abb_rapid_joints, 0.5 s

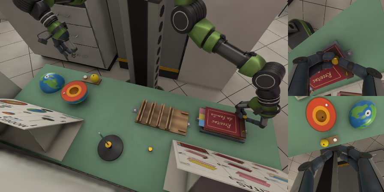R joints -2 -15 124 41 -103 103, 354 -141 193, 0 0 -100, 0 -100 0, 17, tips 0 -18 145, 12 16 146, -12 16 146. L joints 71 9 75 7 -50 168, 248 681 56, -3 -7 -100, 47 88 -8, 8, tips 0 13 129, 12 -11 130, -12 -13 130. Torso joints 835. Base. Camera 684 419 653, -49 -26 -83, -45 89 -1
T_ROB_R: MoveAbsJ [-1.7,-15.5,123.6,41.2,-102.8,103.2], vmax, fine, tool0;
T_ROB_R: g_MoveTo 17.3;
T_ROB_R: Set_thumb [0.0,-18.0,145.0];
T_ROB_R: Set_index [11.5,16.4,146.4];
T_ROB_R: Set_middle [-11.5,16.4,146.5];
T_ROB_L: MoveAbsJ [71.1,9.3,75.5,7.3,-49.7,167.8], vmax, fine, tool0;
T_ROB_L: g_MoveTo 8.4;
T_ROB_L: Set_thumb [0.0,13.4,129.1];
T_ROB_L: Set_index [11.5,-11.4,130.2];
T_ROB_L: Set_middle [-11.5,-12.7,130.2];
Set_torso [835.3];
Set_base [0.0,0.0,0.0];

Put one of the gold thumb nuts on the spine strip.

T_ROB_R: g_MoveTo 17.4;
T_ROB_R: Set_index [11.5,16.6,146.3];
T_ROB_R: Set_middle [-11.5,16.6,146.8];
T_ROB_L: MoveAbsJ [71.1,9.6,73.9,7.3,-48.4,167.6], vmax, fine, tool0;
T_ROB_L: g_MoveTo 0.0;
T_ROB_L: Set_thumb [0.0,9.5,127.0];
T_ROB_L: Set_index [11.5,-6.7,127.4];
T_ROB_L: Set_middle [-11.5,-8.0,127.5];
Set_base [0.0,-0.1,0.0];
